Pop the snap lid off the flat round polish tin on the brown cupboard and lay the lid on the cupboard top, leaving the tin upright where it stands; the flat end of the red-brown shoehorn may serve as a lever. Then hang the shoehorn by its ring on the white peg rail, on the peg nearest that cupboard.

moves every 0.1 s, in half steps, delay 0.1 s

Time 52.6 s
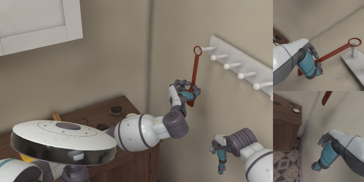C536 R588752477500600501501499600087t521504653i530611655m506611655e625698341 L563696534576499565565498424008t525463634i527426635m509444578e440749490

L523504512
L521502511
L523502512
L525504513e509476508
L526504514e504458517
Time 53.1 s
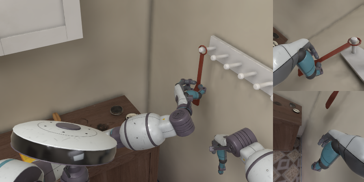C536 R588752477500600501501499600087t521504653i530611655m506611655e624698341 L569697538576498565564497424008t525463634i527426635m509444578e445746489

R500500500 L525504516e504450519
L525506516e505452518
L520510513500500500500e504468512
L514512509e502488504
L508510503
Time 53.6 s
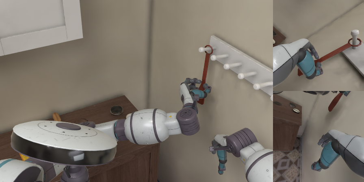C536 R588752477500600501501499600087t521504653i530611655m506611655e625698341 L575699541576498565565498424008t525463634i527426635m509444578e446737493

L502504501
hold
hold
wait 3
L498498499
hold
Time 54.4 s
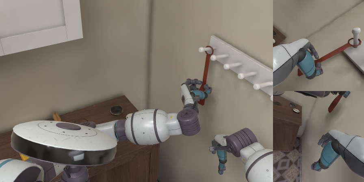C536 R588752477500600501501499600087t521504653i530611655m506611655e625698341 L575699541576498565565497424008t525463634i527426635m509444578e446737493

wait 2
Lt500494498i500505498
Lt500499500i500501500
Lt500501500i500499500
hold
Lt500501500i500499500
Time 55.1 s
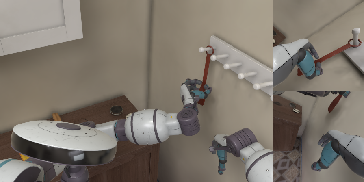C536 R588752477500600501501499600087t521504653i530611655m506611655e625698341 L575699541576498565565498424009t525464634i527425636m509444578e446737493

Lt500502500i500498500
Lt500504500i499493500m500501506
Lt500507501i499490500m500500507
Lt500509501i499489500m500500507
Lt499505500i499493500m500500507
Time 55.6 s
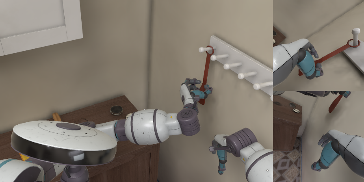C536 R588752477500600501501499600087t521504653i530611655m506611655e625698341 L575699541576498565565498424018t525469634i526417635m509445584e446737493

Lt499501499m500501506
Lm500501506
hold
hold
hold
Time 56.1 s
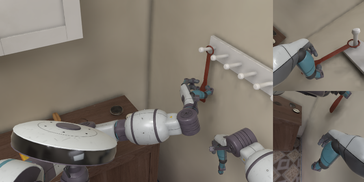C536 R588752477500600501501499600087t521504653i530611655m506611655e625698341 L575699541576498565565498424023t524472634i525412635m509446592e446737493

hold
L496500495
L484502485
L472502477
L466502476e472510506
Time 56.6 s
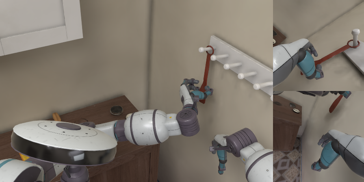C536 R588752477500600501501499600087t521504653i530611655m506611655e625698341 L573699539576498565565498424023t524472633i525412635m509446593e444739493

L461504473e466508509
L447510468e457518508
L434518463e448542500
L423522461e444568488
L415524458
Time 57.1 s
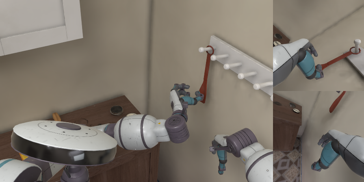C536 R588752477500600501501499600087t521504653i530611655m506611655e624698341 L559702530576498564564498424023t524472633i525412635m509446593e432747493

L413526459500500500500
L427520466e437528498
L460512481
hold
hold
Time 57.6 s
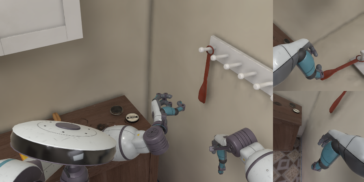C536 R588752477500600501501499600087t521504653i530611655m506611655e625698341 L542706522577498564564498423023t524472633i525412635m509446593e421754492

hold
hold
hold
hold
L500500500
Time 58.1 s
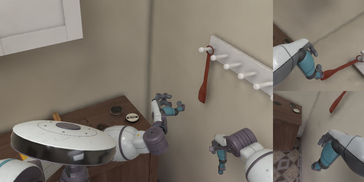C536 R588752477500600501501499600087t521504653i530611655m506611655e624698341 L543706522576498564564498424023t524472633i525412635m509446593e421754492

hold
hold
hold
hold
hold
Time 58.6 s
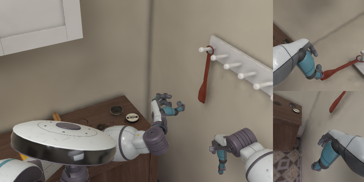C536 R588752477500600501501499600087t521504653i530611655m506611655e625698341 L543706522576498564564498424023t524472633i525412635m509446593e421754492

hold
hold
hold
hold
hold
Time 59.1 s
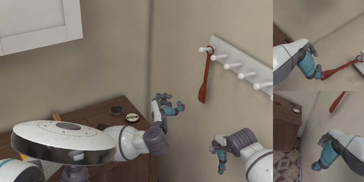C536 R588752477500600501501499600087t521504653i530611655m506611655e625698341 L543706522576498564564498424023t524472633i525412635m509446593e421754492

done
